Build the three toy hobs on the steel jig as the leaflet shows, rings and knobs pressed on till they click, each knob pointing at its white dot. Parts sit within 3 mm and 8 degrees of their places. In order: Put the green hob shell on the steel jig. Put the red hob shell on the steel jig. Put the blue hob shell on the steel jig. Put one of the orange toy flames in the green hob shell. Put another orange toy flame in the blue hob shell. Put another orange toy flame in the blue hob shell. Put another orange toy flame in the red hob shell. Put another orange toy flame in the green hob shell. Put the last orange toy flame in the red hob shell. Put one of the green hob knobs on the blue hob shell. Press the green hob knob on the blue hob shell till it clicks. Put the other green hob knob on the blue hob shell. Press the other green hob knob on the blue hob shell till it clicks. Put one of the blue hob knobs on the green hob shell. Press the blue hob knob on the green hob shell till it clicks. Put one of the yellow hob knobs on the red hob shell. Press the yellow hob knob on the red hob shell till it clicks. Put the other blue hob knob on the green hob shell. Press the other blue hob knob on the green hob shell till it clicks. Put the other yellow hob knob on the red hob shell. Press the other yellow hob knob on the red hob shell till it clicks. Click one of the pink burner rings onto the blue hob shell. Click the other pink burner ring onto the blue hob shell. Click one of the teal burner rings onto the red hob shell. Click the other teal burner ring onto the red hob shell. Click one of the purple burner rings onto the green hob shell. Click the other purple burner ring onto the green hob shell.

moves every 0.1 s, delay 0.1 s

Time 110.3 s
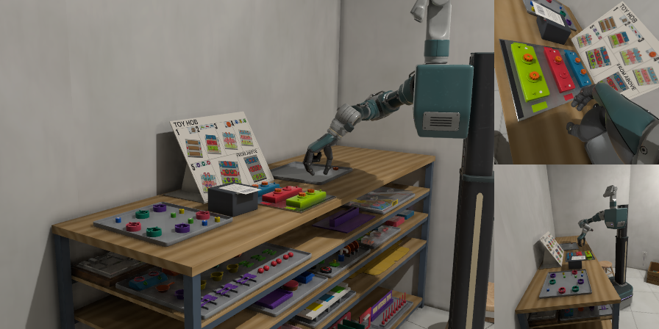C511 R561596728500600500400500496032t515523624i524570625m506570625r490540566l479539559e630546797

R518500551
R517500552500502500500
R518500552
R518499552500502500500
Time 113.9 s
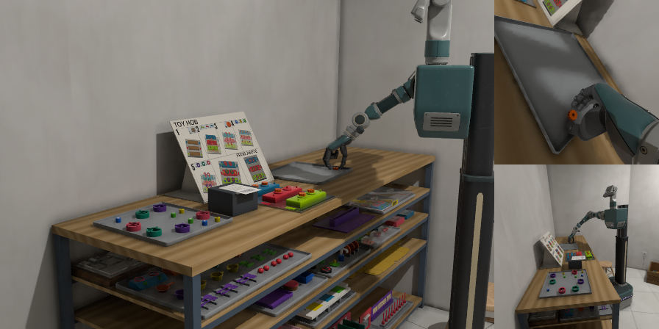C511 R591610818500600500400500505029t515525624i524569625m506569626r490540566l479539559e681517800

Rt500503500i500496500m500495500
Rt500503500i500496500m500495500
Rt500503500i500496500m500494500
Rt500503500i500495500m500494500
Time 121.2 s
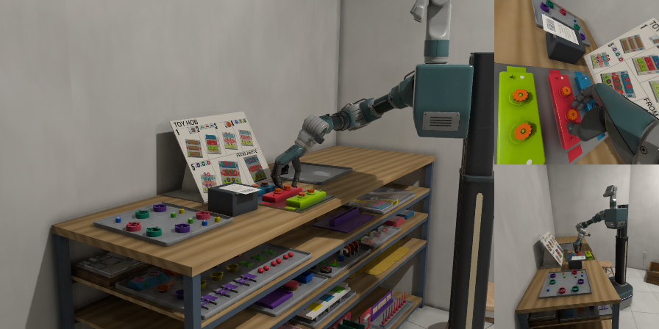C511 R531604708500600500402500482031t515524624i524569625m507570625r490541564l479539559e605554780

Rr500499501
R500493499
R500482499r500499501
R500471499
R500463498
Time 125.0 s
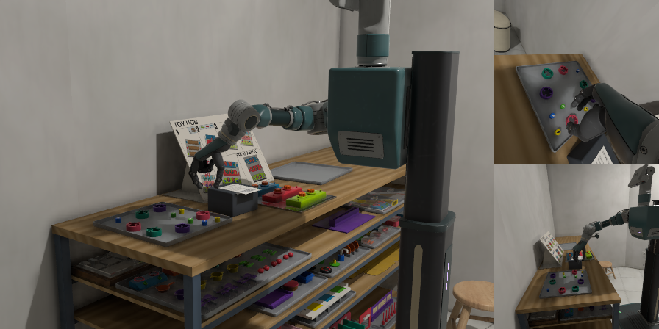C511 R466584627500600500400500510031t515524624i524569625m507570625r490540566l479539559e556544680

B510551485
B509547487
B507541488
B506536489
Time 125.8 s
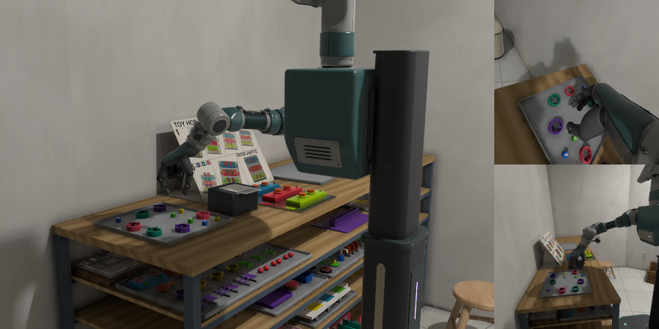C511 R447584610500600500401500516031t515524624i524569625m507570625r490540566l479539559e539544656

hold
hold
hold
hold
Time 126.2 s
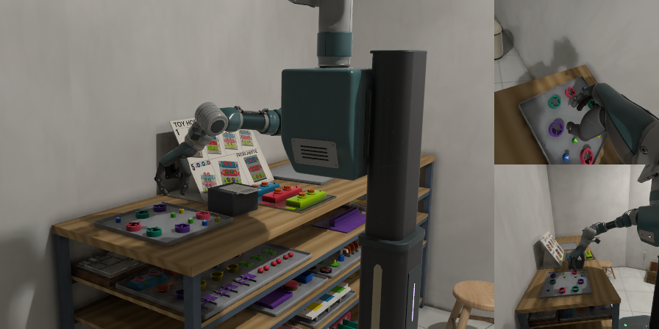C511 R446584609500600500401500517031t515524624i524569625m507570625r490540566l479539559e538544654

hold
Ri500501500
Rt500496501i500506502m499496498
Rt500485502i498517502m499483486
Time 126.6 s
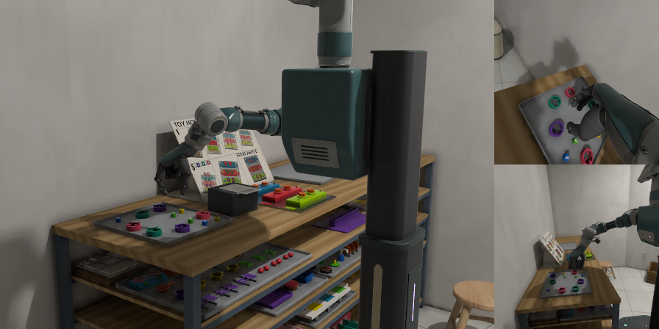C511 R446584609500600500401500517031t515524624i524570625m506570625r490540566l479539559e538544654

Rt500473501i495526501m499474467
Rt500472499i494526498m500481462
Rt500478497i494518496m501492470
Ri496509497m501499482
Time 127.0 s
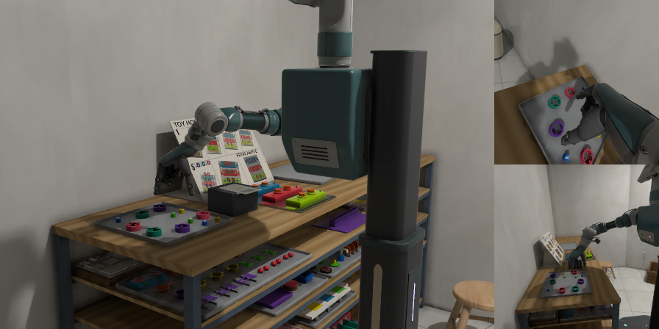C511 R446584609500600500401500517062t515495625i518600626m505544588r490540566l479539559e538544654

hold
Rm500500495
hold
hold
R499502507t500508502i500497501
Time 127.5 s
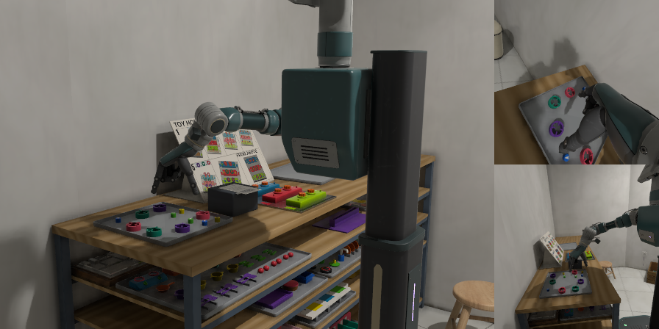C511 R446584609500600500401500517072t515488623i515606624m506544575r490540566l479539559e538544654

R498505515t500514502i500492502
R497507518t500516501i500489501
R497507518t500512500i500487501
R496506518t500510500i500489500
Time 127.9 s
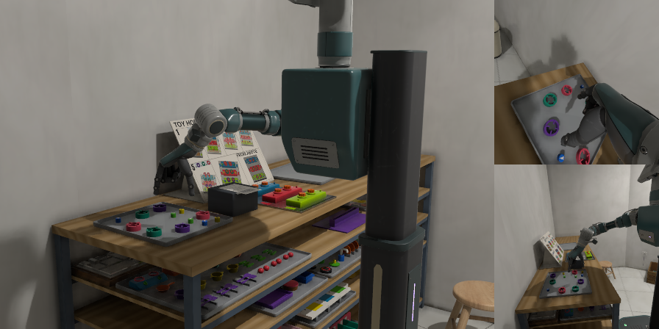C511 R445586615500600500401500517055t515501625i515597626m506544574r490540566l479539559e540545655

R496506518t500511500i500488500
R497506518t500513500i500490500
R497506518t500511500i500489500
R497506518t500509500i500489500
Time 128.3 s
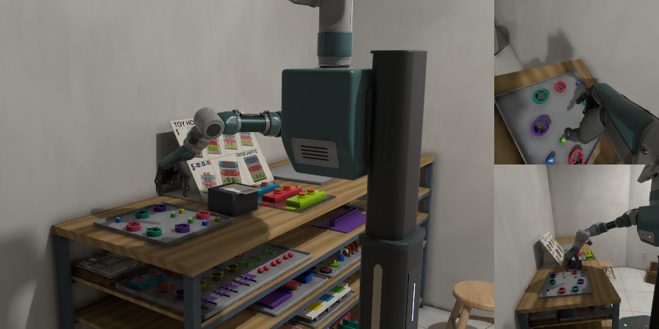C511 R443589623500600500401500517034t515514625i516582626m506544574r490540566l479539559e543545655

R497507518t500508500i500488500
R497507518t500502499i500495499m500500499r500500499
R497507517i499498500m500499500r499500500
R497507516t500499500i499499500
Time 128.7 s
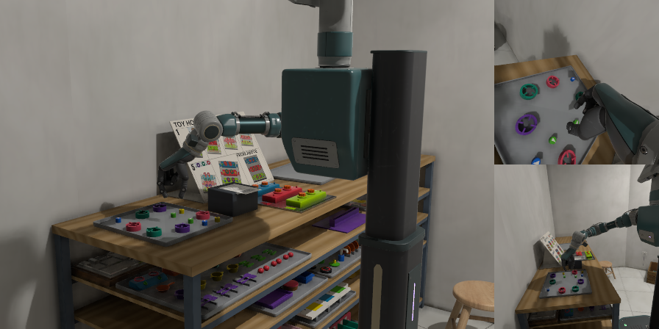C511 R442592631500600500401500517017t515524625i516569626m506544574r490540566l479539559e545545656

R497508516t500505499i500494499m500500499r500500499l500500499
R497509515t500500501i500498500m500501500r500500501l501500500
R498510513t500501500i500498500r500500501
R498512510t500504499i500495499m500500499r500500499l500500499
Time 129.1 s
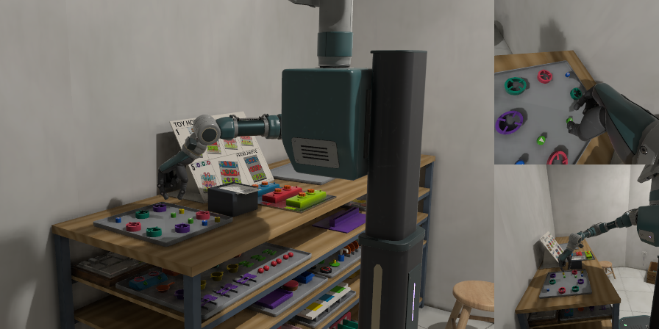C511 R441596639500600500401500517014t515526624i515566625m506544573r490540565l479539559e545546656

R499513507t500502500i500498500m500500501r500501500l500499500
R499514504500499500500i500502500r500501500l500500501e499502499
R500513502r500500501l500500501
R500507500
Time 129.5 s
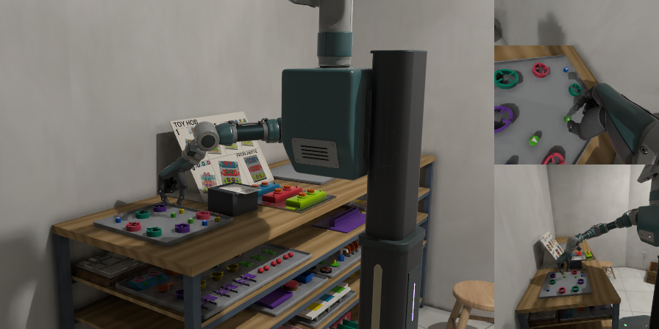C511 R440602643500600500401501516013t515527624i515565625m506544574r490541566l479539559e545547655

hold
hold
R500506500
R499513502
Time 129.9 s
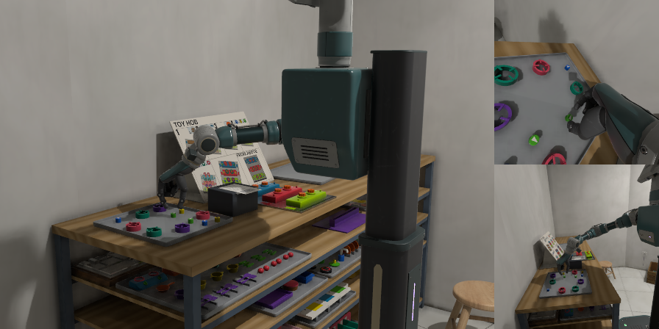C511 R440604643500600500401500516014t515526624i515567625m506544575r490540566l478539560e545548655

R500515502
R501513500
hold
R500502499
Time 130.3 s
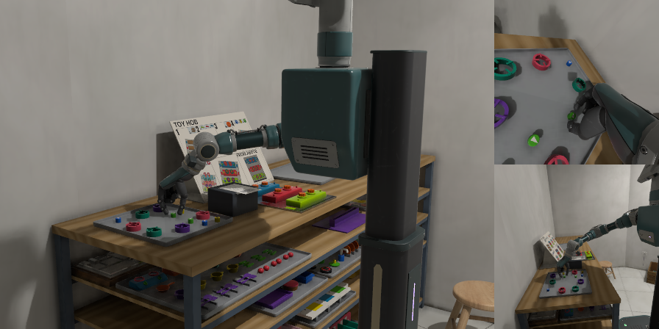C511 R440609644500600500401500516014t515526624i515567625m506544575r490540566l478539560e545550654

hold
hold
Rt500503500i500498500
Rt500506500i500496500
hold
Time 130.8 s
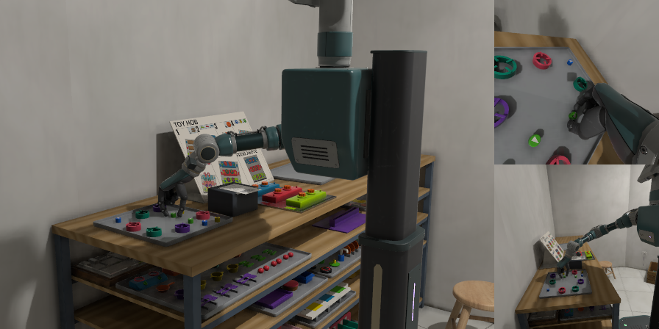C511 R440610644500600500401500516012t515528624i515566625m506544575r490540566l478539560e545551654

Rt500505500i500496500
Rt500504500i500496500
Rt500504500i500496500
Rt500501500i500499500
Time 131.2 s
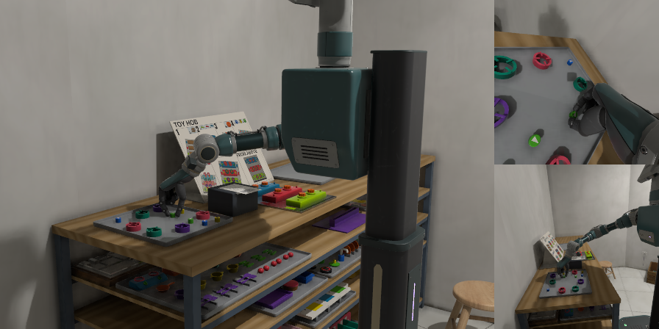C511 R440610644500600500401500516005t515533625i516562626m506544574r490540566l478539560e545551654

Rt500504498i500496498m500500498r500500498l501500499
R500497499t501505498i501495498m500500497r500500497l501500497
R500487499t501507498i501494498m500500497r500500497
R501474499501501500500i501495499m500500497r500500497l500500497
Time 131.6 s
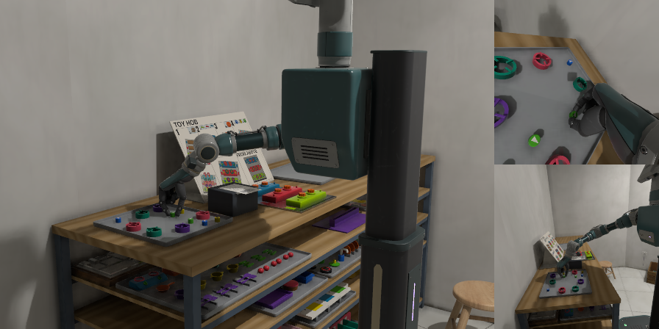C511 R440609644500600500401500516004t515534624i516561625m506544572r490540564l479539558e545551654

R506464504501503500500m500500497r500500497
R511461510500505500500m500500497r500500497l500501498
R520463520499506500500t500505499i500494499m500500497r500501498e521479511
R528470528500506500500
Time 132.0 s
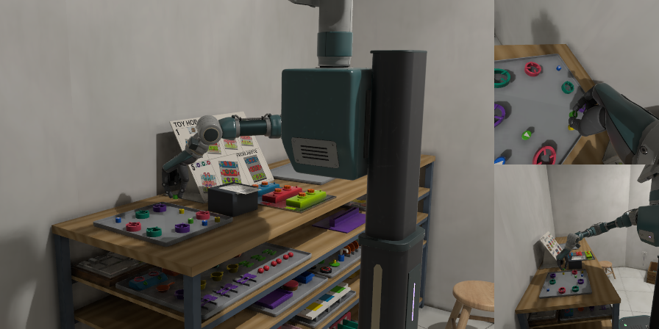C511 R443594648500600500402500521003t515535624i516562625m506544569r490540561l479540555e548545656

R533477533500506500500m500500498r500501499l500501499
R534483534500506500500
R535489536500506499500
R536494537500506499500
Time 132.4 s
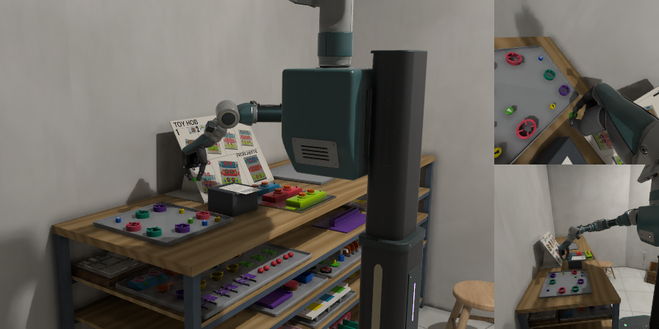C511 R457585663500600500405499530004t515534624i515561626m506544567r490541560l478541554e562538660

R537497538500506500500
R538499538500506500500
R537499538500507500500
R537500537500507500500e527490497
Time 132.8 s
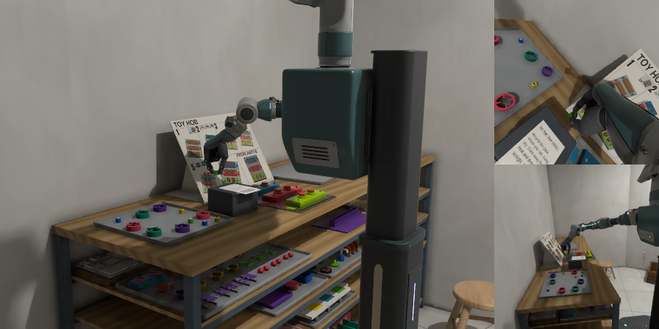C511 R473584679500600500408500539004t515534624i515561626m506544567r490541560l478541554e576535660

R537501537500506499500e524488497
R537502537500506499500e522492496
R536505537500506500500
R537508537501506500500
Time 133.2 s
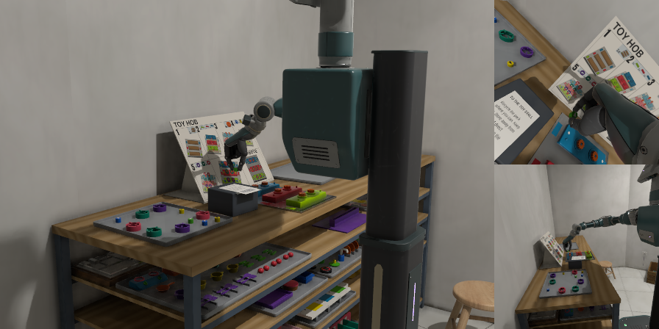C511 R489585696500600500412501547004t515534624i515561626m506544567r490541560l478541554e587531659

R536509537501507500500
R536511536500507500500
R536512536500506500500
R536513536501506500500
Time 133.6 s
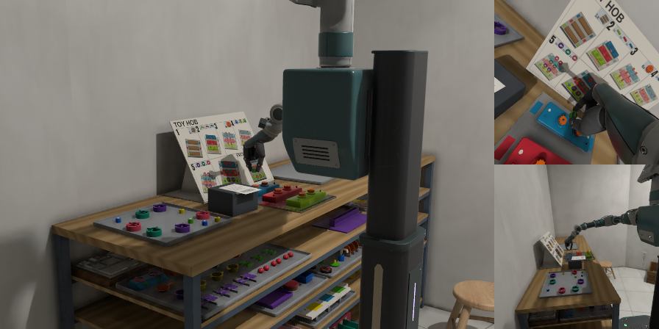C511 R504590712500600500417500555004t515534624i515561626m506544567r490541560l478541554e594530657

R534515534501506500500
R531517530501506500500
R522519521501504500500
R512518511500503500500
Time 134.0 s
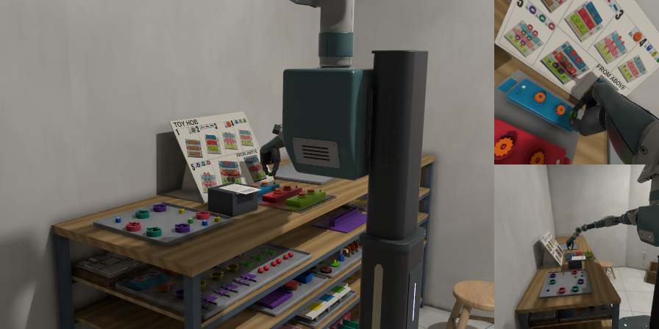C511 R518597727500600500422500562004t515534624i515561626m506544567r490541560l478541554e596531656

R505512503
hold
R500500498
hold
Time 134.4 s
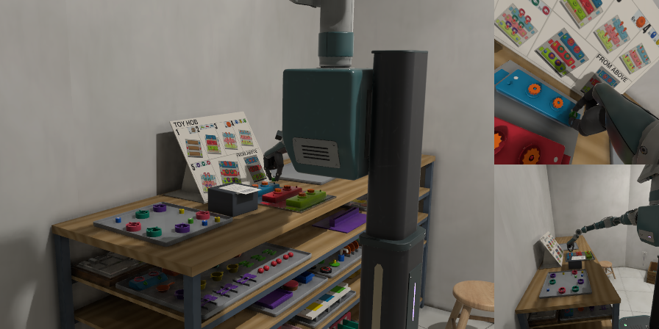C511 R520602729500600500423500564004t515534624i515561626m506544567r490541560l478541554e594533656

hold
R501499499501506500500
R502500499501511500500
R501501498500508500500
R500502498
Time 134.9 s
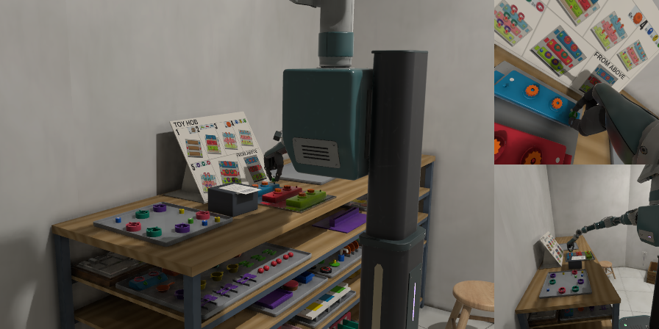C511 R521602729500600500428500570004t515534624i515561626m506544567r490541560l478541554e595533656

R500503498
R501503499
R500502499
R500502498
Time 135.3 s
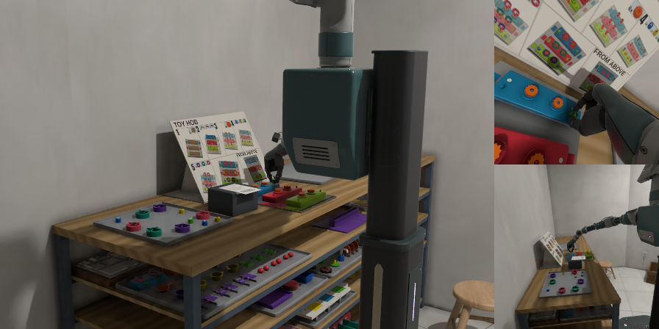C511 R521604729500600500430500571004t515534624i515561626m506544567r490541560l478541554e595533656

Rt502506498r500501499
hold
hold
Rt500503499i500497499
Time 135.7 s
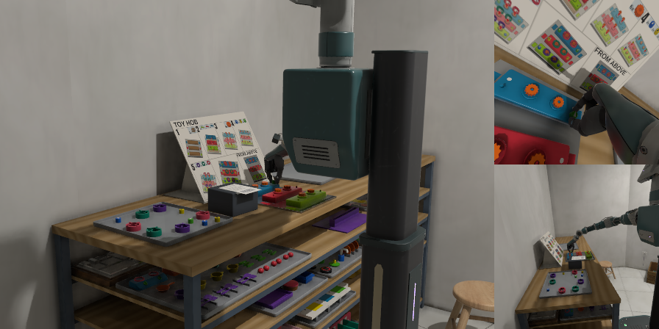C511 R521604729500600500430500571003t515534624i515561626m506544567r490542559l478541554e595534656

Rt499500500i500499500r500499500
Rt500499500i500501500
Rt500498500i500502500
Rt500498500i500503500
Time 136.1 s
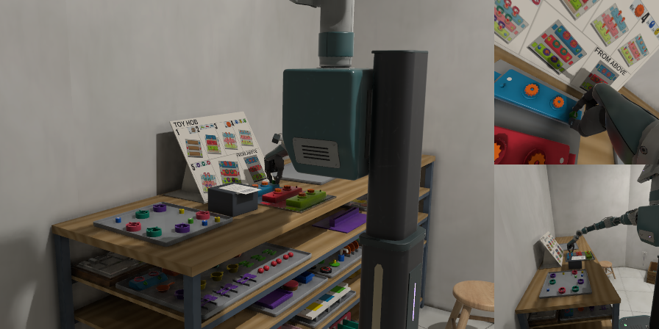C511 R521604729500600500430500571005t515533624i515562626m506544567r490541559l478541554e595534656

Rt500497500i499503500
Rt500494500i499505500m500500502r500500502l500500502
Ri500503500m500499505r500499504l500499504
Rr500499504
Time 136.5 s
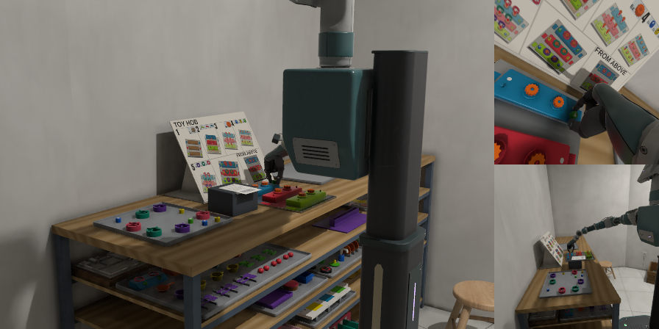C511 R521605729500600500430500571011t515529624i515565626m506544567r490541559l478541554e595534656

Rm500500505r500499504l501499503
Rm500500502l501499502
Rm500500502r500500502
hold
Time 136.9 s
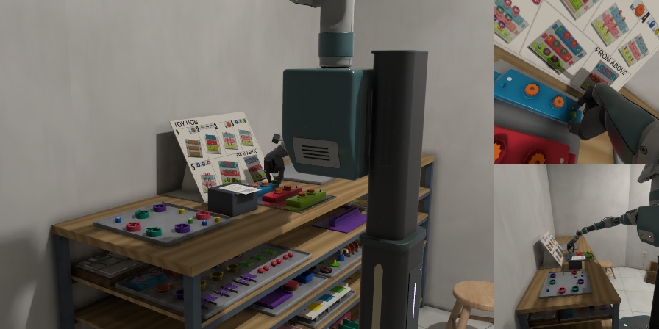C511 R521605729500600500430500571014t515526624i515567626m507543573r490540565l479539559e595534656

hold
Rm500500501
hold
R501494498e499496501
R503485496
R507484493
R512492490
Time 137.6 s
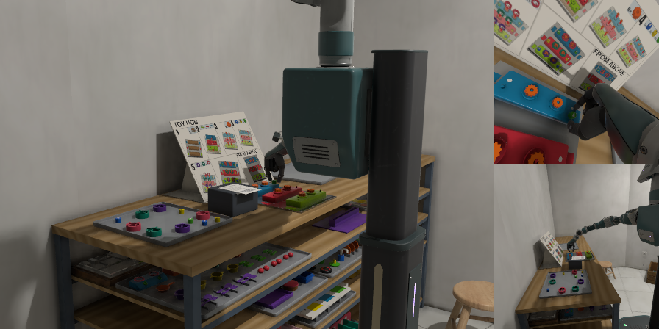C511 R521602729500600500430500571014t515526624i515567626m507543574r490540565l479539559e596532656

R511500491
R506503494
R501507497
R500511498
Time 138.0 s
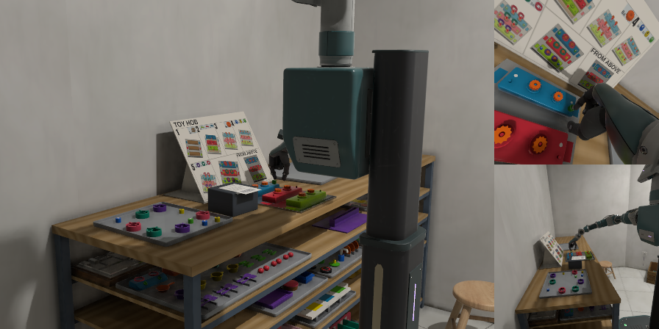C511 R525601726500600500430500571014t515526624i515567626m507543574r490540565l479539559e600529654

R500514498
R501518497
R501519496i499503500
R502519496i499505501
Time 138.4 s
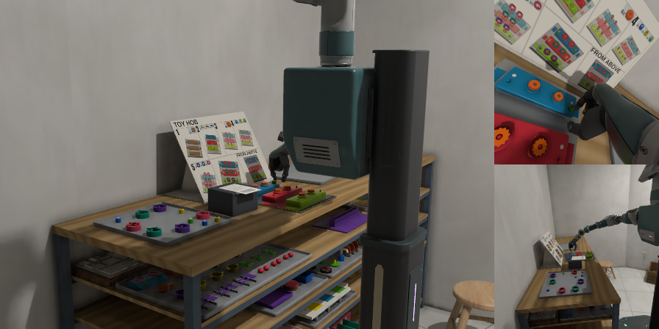C511 R525602727498600502430497572013t515526624i515564625m507543574r490540565l479539559e599530654

R502514496
R502506495i499506502
R502498496i499507502
R501491497i499506502
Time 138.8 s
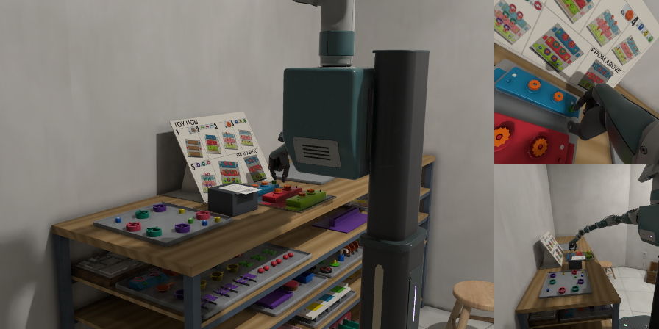C511 R525602727498600502430497571013t515526624i515565624m507543574r490540565l479539559e600530654

R500488498
R499490497i500499500
R500495497i501497499
Ri501497499
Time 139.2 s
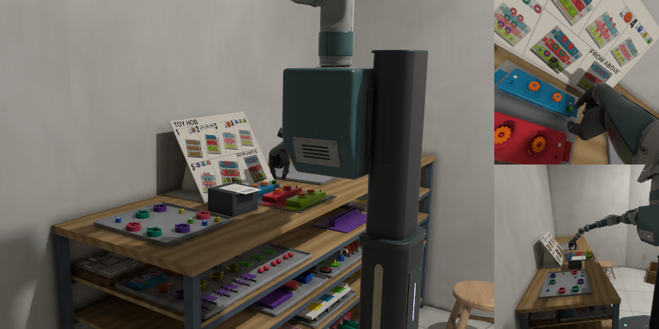C511 R525599726500600500430500571016t515526624i514571626m507543574r490540565l479539559e601529654

Ri500498500
R497496494
R491489485
R483484474
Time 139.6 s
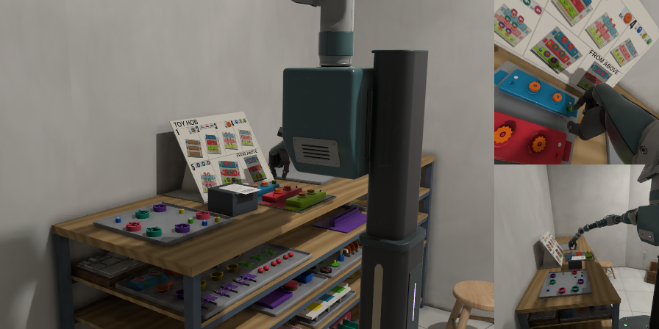C511 R525598726500600500430500571015t515526624i515568626m507543574r490540565l479539559e601529654

R475483464
R469485458
R467485456
R468486456
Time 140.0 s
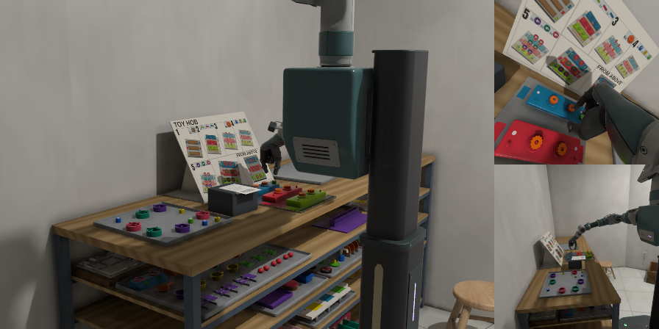C511 R515592712500600500430500571015t515526624i515568626m507543574r490540565l479539559e603527653

R468487455
R468489455e486503506
R468490455
R468493454
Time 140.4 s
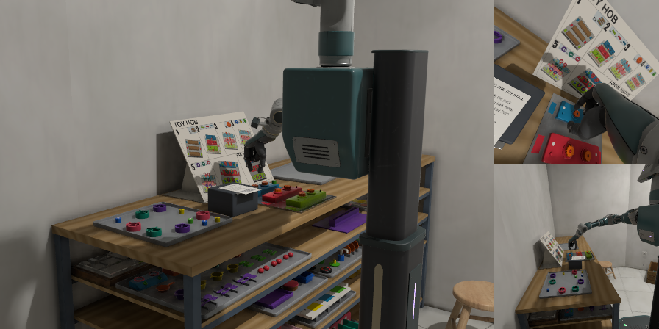C511 R501586693500600500430500571015t515526624i515568626m507543574r490540565l479539559e599528655

R467497454
R467499454
R467499454
R467499454e463511506
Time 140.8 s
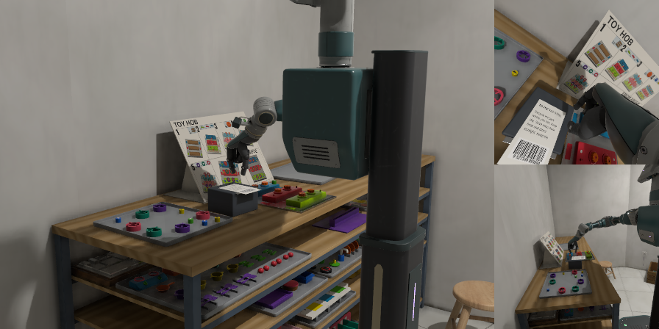C511 R487585674500600500430500571015t515526624i515568626m507543574r490540565l479539559e588533658

R468500454
R468501454
R468504454
R468509455
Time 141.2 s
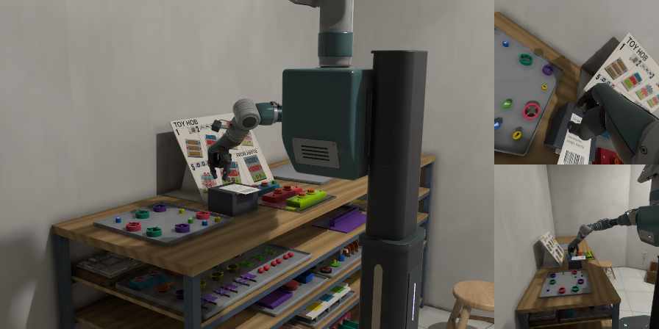C511 R473585655500600500430500571015t515526624i515568626m507543574r490540565l479539559e571538660

R469515456e455517492
R472522460501501500500e459517490
R476528465
R482531473500500500500
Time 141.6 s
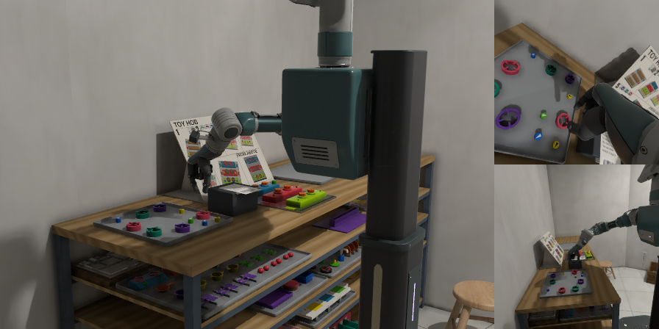C511 R460591637500600500430500572015t515526624i515568626m507543574r490540565l479539559e552546657

R490529483
R496521492
R499509497
hold
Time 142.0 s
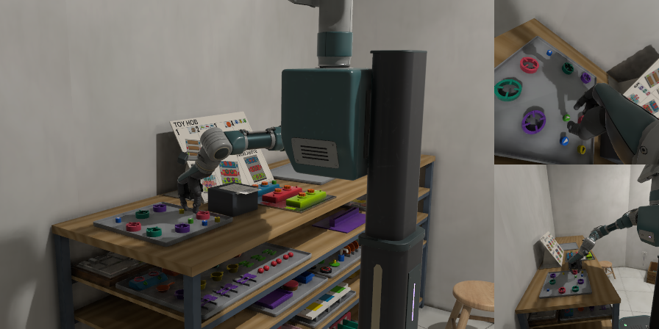C511 R454603630501600500430500572015t515526624i515568626m507543574r490540565l479539559e545553653

hold
R501507499
R502514500
R502516499
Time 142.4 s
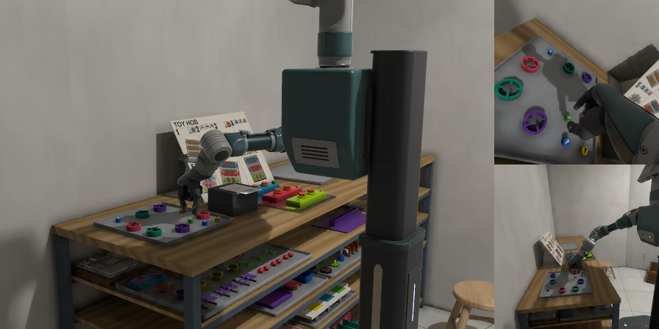C511 R454604630500600500430500572015t515526624i515568626m507543574r490540565l479539559e545554652

R500513499
R500508499
hold
hold
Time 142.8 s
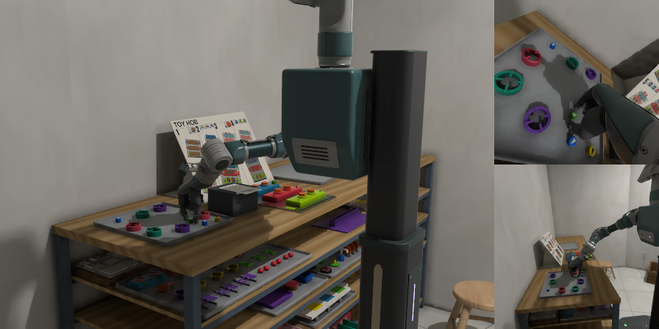C511 R454610630500600500430500572015t515526624i515568626m507543574r490540565l479539559e546556651

hold
Rt500504500i500494500
hold
Rt501504500i501493499
Rt500504500i501493499
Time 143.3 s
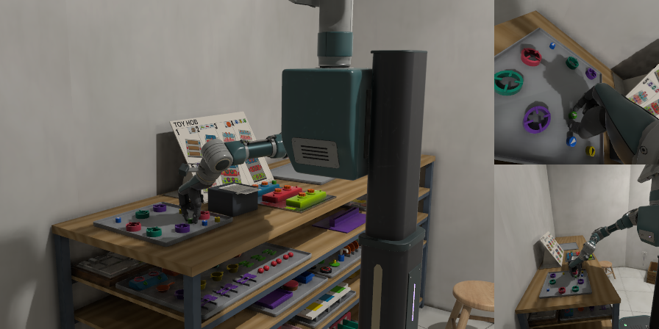C511 R454610630500600500430500572009t515529624i515563626m507543574r490540565l479539559e546556651

Rt500504500i501494500
R500499498t500501500i500498500
Rt500503499i500497499m500500499
Rt501505498i501496498m500500497r500500498l500500498
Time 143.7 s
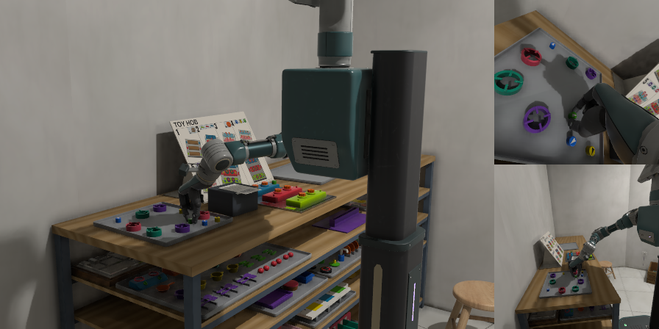C511 R454610630500600500430500572006t515531625i516559626m507543574r490540565l479539559e546556651

R500492499500499500500t501507498i501494498r500500497e500493503
R500479499500497500500m500500497l500500497e500487506
R502467503500493500500m500500497r500500497e506481510
R507460510500487500500m500500497l501501498
